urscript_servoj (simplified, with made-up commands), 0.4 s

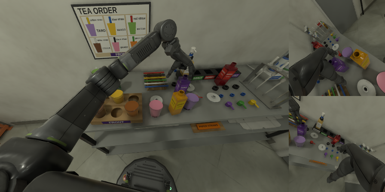R joints 22 107 15 107 104 -80 21, 383 -432 365, 0 0 -100, 100 0 0, 96, tips 15 -12 123, 21 106 124, 4 106 125, -13 107 122, -28 104 102. L joints 86 2 -54 63 84 -85 -31, 538 -90 211, 0 1 -100, -6 100 1, 96, tips 15 9 124, 24 -102 125, 6 -102 125, -10 -40 66, -22 -39 60. Torso joints 246. Base. Head 10 45. Camera 113 11 531, 63 13 -76, 17 -98 -2
right: servoj([0.3839, 1.8744, 0.2643, 1.8693, 1.8210, -1.4026, 0.3672])
right: rq_move(0)
right: set_thumb([0.015, -0.012, 0.123])
right: set_index([0.021, 0.106, 0.124])
right: set_middle([0.004, 0.106, 0.125])
right: set_ring([-0.013, 0.107, 0.122])
right: set_little([-0.028, 0.104, 0.102])
left: servoj([1.5006, 0.0393, -0.9508, 1.0937, 1.4622, -1.4844, -0.5440])
left: rq_move(0)
left: set_thumb([0.015, 0.009, 0.124])
left: set_index([0.024, -0.102, 0.125])
left: set_middle([0.006, -0.102, 0.125])
left: set_ring([-0.010, -0.040, 0.066])
left: set_little([-0.022, -0.039, 0.060])
set_torso([0.246])
set_base([0.000, 0.000, 0.0000])
set_head([0.1761, 0.7867])

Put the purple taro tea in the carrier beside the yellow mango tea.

right: servoj([0.3816, 1.8763, 0.2655, 1.8711, 1.8223, -1.4007, 0.3699])
left: servoj([1.5797, -0.1471, -1.2078, 0.8438, 1.7072, -1.3270, -0.7734])
left: rq_move(1)
left: set_thumb([0.015, 0.008, 0.124])
left: set_ring([-0.010, -0.040, 0.065])
left: set_little([-0.021, -0.039, 0.060])
set_base([0.000, 0.000, -0.0002])
set_head([0.1746, 0.7864])
